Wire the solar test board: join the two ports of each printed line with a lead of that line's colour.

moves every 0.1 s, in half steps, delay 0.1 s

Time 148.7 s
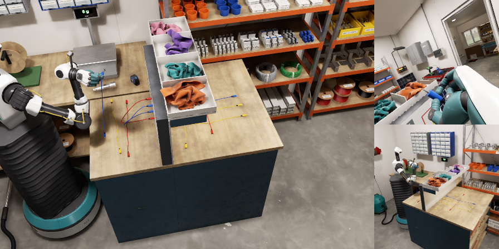C547 R381796612592534519533459415001t518535606i519556607m507545562r490543556l478542551e335868608

R466516493488536507500
R482524521492520507500
R494536549496506508500
R504546569501498508500
R507550578502496510500
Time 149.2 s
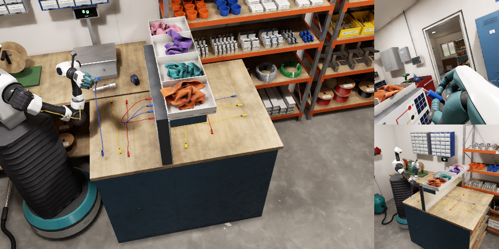C547 R375803612592539494514454413001t518535606i519556607m507545562r490543556l478542551e321874623

R510554586500496513500
R511560596502496516500
R515566605503494520500
R517568611502492523500
R519576612503492526500
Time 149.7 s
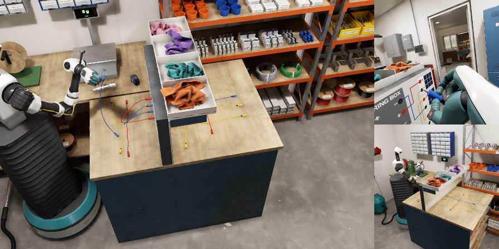C547 R378820637586551498523457413001t518535606i519556607m507545562r490543556l478542551e303877636

R517584606505492530500
R515596594504492535500
R511602583504494535500
R506612570504496535500
R503618561504496535500
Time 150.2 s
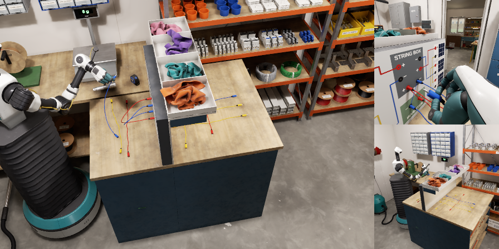C547 R382845664568573504539468413001t518535606i519556607m507545562r490543556l478542551e297873644

R498626552502498533500
R494628543502498533500
R489630534501500532500
R484632527501502532500
R480634520499502532500
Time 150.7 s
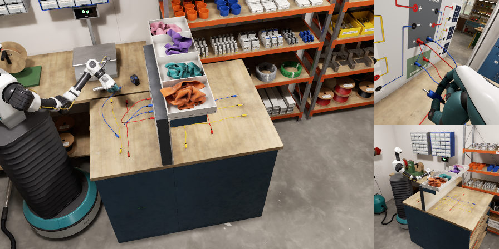C547 R381880677544590505547482413001t518535606i519556607m507545562r490543556l478542551e297874644

R479634514497504533500
R482628509495506534500
R485622505493506534500
R493586505493504528500
R501548504494504519500
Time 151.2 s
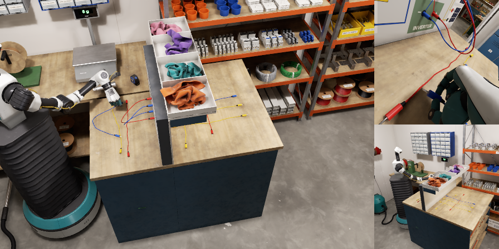C547 R376916681515599500547493412001t518535606i519556607m507545562r490543556l478542551e301871645

R503516503
R500502500
hold
hold
hold
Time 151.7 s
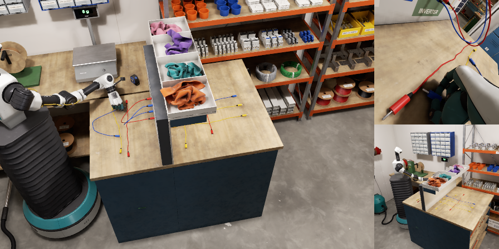C547 R376923681507600498545495411001t518535606i519556607m507545562r490543556l478542551e305867647

hold
R499496498
R499496496
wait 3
Rt500507497i501493496
Rt500501500i500499500
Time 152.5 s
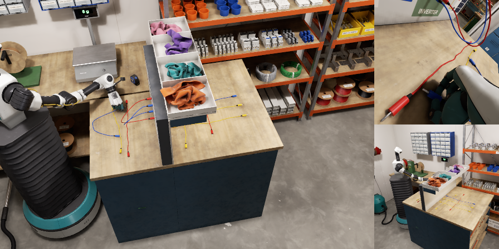C547 R376923681507600498545495411001t518535606i519556607m507545562r490543556l478542551e305867647

Rt500498500i500502500
Rt501496500i500503500
Rt500491500i499510499m500499502r500499502l500499501
Rt499490500i499511499m500498507r500498504l500499503
Rt499495501i499507500m500499508r500497505
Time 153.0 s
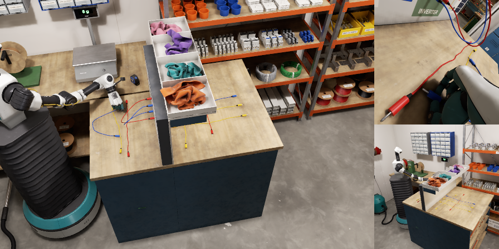C547 R376923681507600498545495411008t518530606i518561608m507545563r490543556l478541551e305867647

Rt499500500m500499507r500499506l501498506
Rm500500505l500500503
Rr500501503l500500503
R497492499m500500502r500500502l500500502
R497486499r500500502l501499503
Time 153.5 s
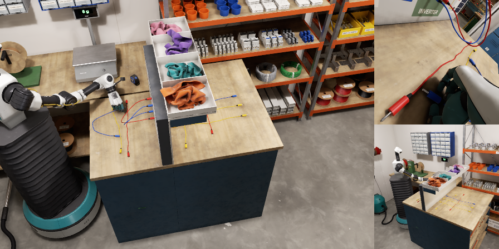C547 R376923681507600498546495411015t517526606i517568608m507543573r490541563l478540557e305867647

R497476499m500500501l501500501
R496466501r500499501l501500501
R496460501
R497458499
R497466499
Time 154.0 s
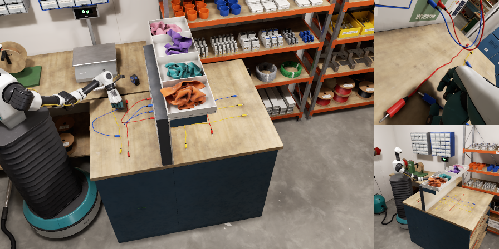C547 R376917681507600498546495411015t517526606i517568608m506543574r490540566l479539559e305867647

R497480499
hold
hold
hold
R500496500502492506500t500501500i500499500
